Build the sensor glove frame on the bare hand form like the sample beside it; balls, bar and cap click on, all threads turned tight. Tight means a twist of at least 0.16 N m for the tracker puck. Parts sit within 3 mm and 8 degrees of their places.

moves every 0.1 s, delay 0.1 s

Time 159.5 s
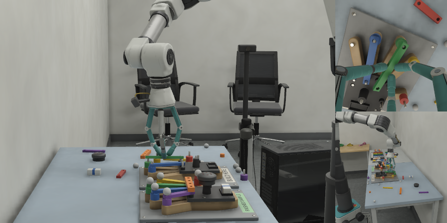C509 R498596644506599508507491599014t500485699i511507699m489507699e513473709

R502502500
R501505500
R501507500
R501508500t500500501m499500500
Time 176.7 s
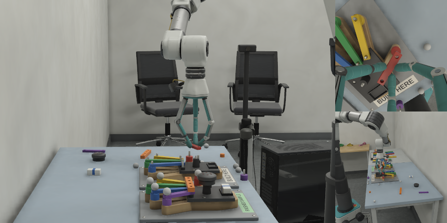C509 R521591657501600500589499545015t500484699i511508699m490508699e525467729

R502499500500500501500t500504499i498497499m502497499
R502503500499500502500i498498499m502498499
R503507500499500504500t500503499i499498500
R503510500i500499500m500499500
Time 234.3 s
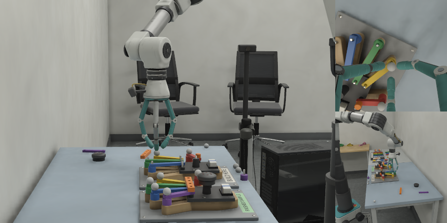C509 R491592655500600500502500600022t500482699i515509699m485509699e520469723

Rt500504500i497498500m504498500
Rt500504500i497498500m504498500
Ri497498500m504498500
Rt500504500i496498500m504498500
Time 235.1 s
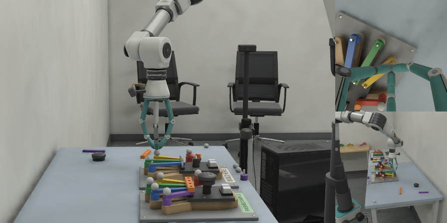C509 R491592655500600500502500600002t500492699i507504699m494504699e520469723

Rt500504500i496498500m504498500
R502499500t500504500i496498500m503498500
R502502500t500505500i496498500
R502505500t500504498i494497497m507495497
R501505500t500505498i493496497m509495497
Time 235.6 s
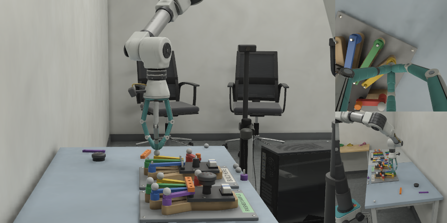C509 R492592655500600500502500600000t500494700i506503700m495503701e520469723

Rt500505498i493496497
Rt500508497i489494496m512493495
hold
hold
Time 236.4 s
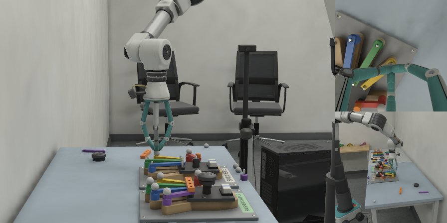C509 R491594655500600500503500600000t500495699i505503699m495503700e520470722

hold
R502520501
hold
hold
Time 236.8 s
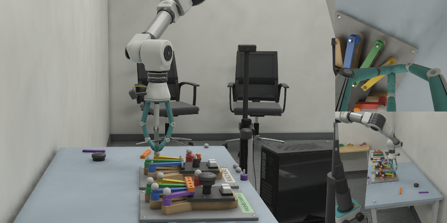C509 R492594655499600500503500600000t500496698i506503698m495504698e520470722

R502514501
R502507501
R501500501t500503499i493496499m508495498
R501493501t500497500i500500501m500499500
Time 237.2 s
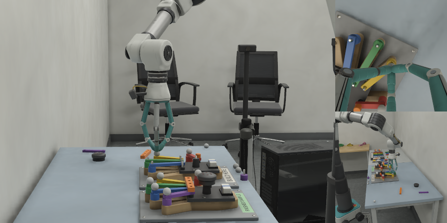C509 R492594655500600500503500600000t500496699i506503698m495503699e520470722

R502486502500501500500t500493501i505503501m495503500
R505480505t500497501i503502500m497502500
R513480519500505500500t500493500i506504500m493504500
R521484536500508500500t500489500i509506500m490506500
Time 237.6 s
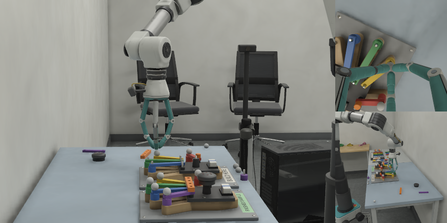C509 R491591656500600500503500600007t500490700i509505700m492505699e521469724

R527489550500511500500t500489500i509506500m490506500
R531493558500513500500
R533496562500514500500
R533498563500514500500i501500500
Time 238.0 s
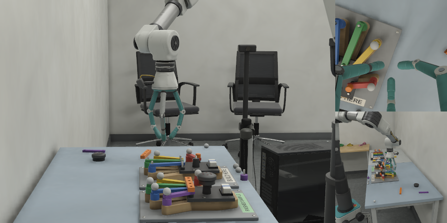C509 R500587673500600500516500599030t500478700i518511699m481511699e533460740

R533499563500514500500
R533499563501514500500e540476530
R532499562500514500500e542477527
R532499562500514500500
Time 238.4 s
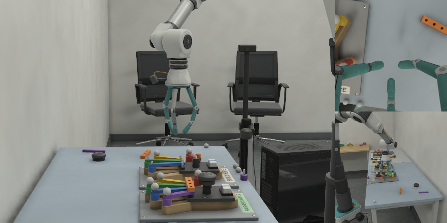C509 R510587694500600500532500595031t500478700i519511699m481511699e547451750

R533499563500514500500
R533498563500515500500
R533499563500515500500e537478514
R532501562500514500500e535482512
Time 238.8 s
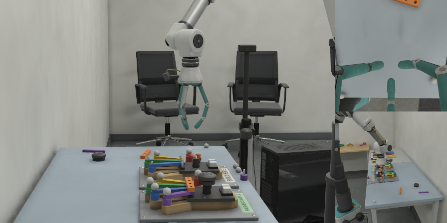C509 R519587713500600500545500589031t500478700i519511699m481511699e558445756

R532506561500514500500e531488510
R531513559500513500500e525496508
R527524551501512500500e512508505
R521532540501509500500
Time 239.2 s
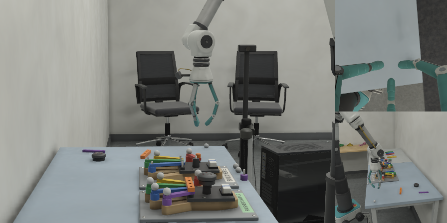C509 R531589737500600500561500579031t500478700i519511700m481511699e570439760

R513533524
R506528512500503500500
R502517502
R501508499
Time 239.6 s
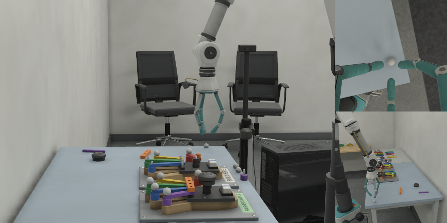C509 R535600746500600500566500575031t500478700i519511700m481511699e567445760

hold
R501499498
hold
hold
hold
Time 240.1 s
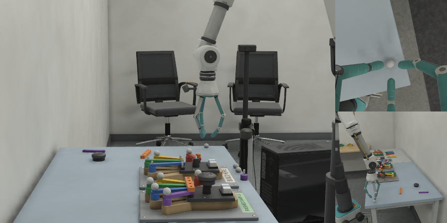C509 R535602746500600500566500575031t500478700i519511700m481511699e566445760

hold
R501498496
hold
R501498496
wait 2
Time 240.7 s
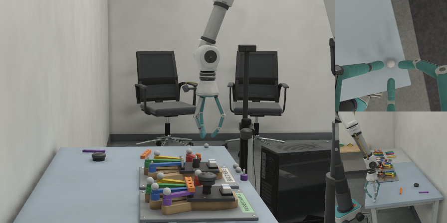C509 R535601745500600500566500575031t500478700i519511700m481511699e566445759

hold
R500500498500502500500
R500501497500506500500
R501504498501510500500
R501505498501514500500
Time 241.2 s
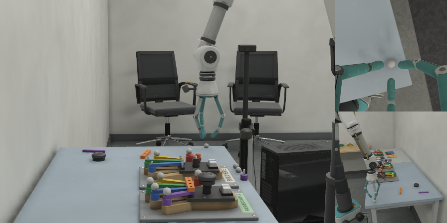C509 R535602745500600500569500572031t500478700i519511700m481511699e566446759

R501507498501516500500
R501507498500517500500e484506494
R501510498500513500500e480509492
R501514497500509500500e478510491
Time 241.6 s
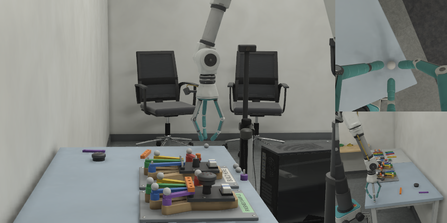C509 R535605745500600500581500559031t500478700i519511700m481511699e562447758

R501517497500505500500
R501516498
R501510498
hold
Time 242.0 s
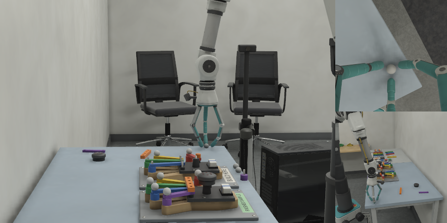C509 R535611745500600499584500554031t500478700i519511700m481511699e554451755

hold
Rt500503500i498499500m502499500
Rt500505500i496498500m504498500
Rt500505500i496498500m504498500
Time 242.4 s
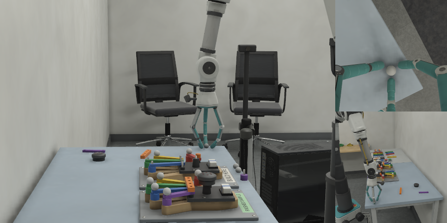C509 R535612745500600500584500554026t500481700i517510699m483510699e554451755

Rt500505500i496498500m504498500
Rt500501500i500499500m500499500
Rt500505498i495497498m505497498
Ri495497498m505497498
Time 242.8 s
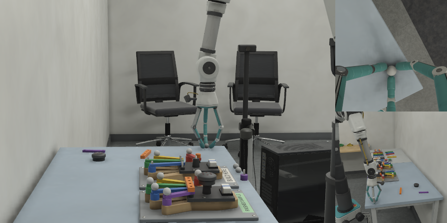C509 R535612745500600500584500554019t500485699i514508699m485508699e554451755

Rt500504499
hold
hold
hold
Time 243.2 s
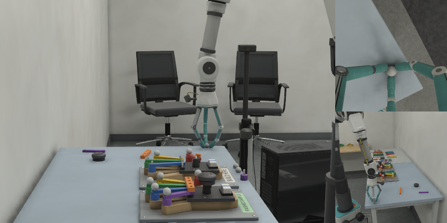C509 R535612745500600500584500554016t500487699i513507698m487508698e554451755

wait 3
R501489497
R501480497
R499466494
R497456488
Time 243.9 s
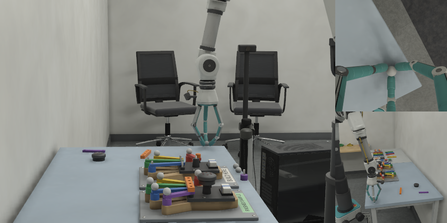C509 R535608745500600500584500554016t500487699i513507698m487508698e555449755

R490450477
R484451466e512472501
R478460454e504484499
R475470447e495497497
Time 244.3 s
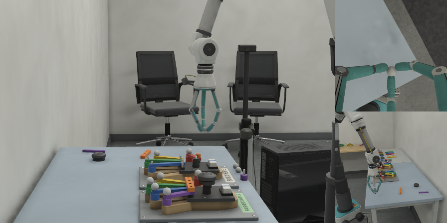C509 R531593737500600500584500554016t500487699i513507698m487508698e560438756

R472482442e485509495
R471489440
R470495438
R470497438
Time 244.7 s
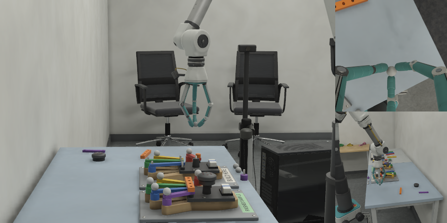C509 R521587716500600500584500554016t500487699i513507698m487508698e555440754

R471499438
R471499438
R471499439
R471499439
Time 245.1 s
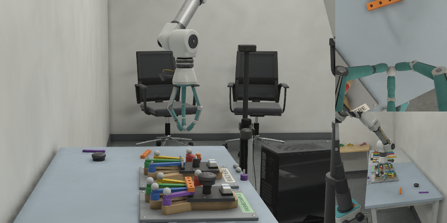C509 R512587698500600500584500554016t500487699i513507698m487508698e547447750

R471499439
R471499439
R471499439
R471498439
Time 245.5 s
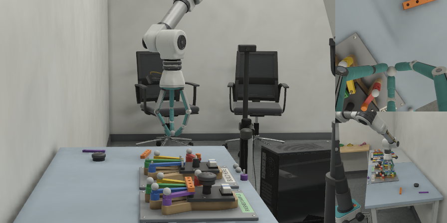C509 R501587675501600500584500554016t500487699i513507698m487508698e533461739

R471499439
R472499440e469526459
R474500443
R476501449
